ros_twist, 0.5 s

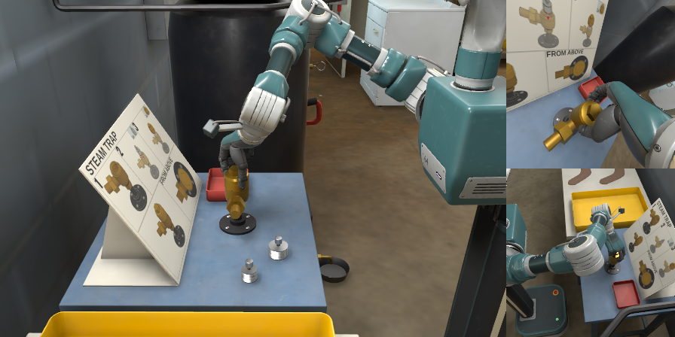R 524 -56 131, -1 -1 -100, 44 -90 0, 48, tips 16 15 124, 25 77 126, 5 79 125, -10 43 56, -22 42 51. Base. Camera 493 847 619, -1 -89 -46, -100 1 -1

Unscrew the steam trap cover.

twist: {linear: {x: -0.004, y: 0.000, z: -0.002}, angular: {x: 0.02, y: 0.01, z: 1.96}}
gripper: {position: 0.033}
thumb: {thumb_x: -0.003, thumb_y: -0.001, thumb_z: 0.002}
index: {index_x: 0.000, index_y: 0.000, index_z: 0.000}
middle: {middle_x: 0.002, middle_y: 0.000, middle_z: 0.000}
ring: {ring_x: 0.000, ring_y: 0.000, ring_z: 0.000}
little: {little_x: 0.000, little_y: 0.000, little_z: 0.000}
cmd_vel: {linear: {x: 0.000, y: 0.000}, angular: {z: 0.000}}
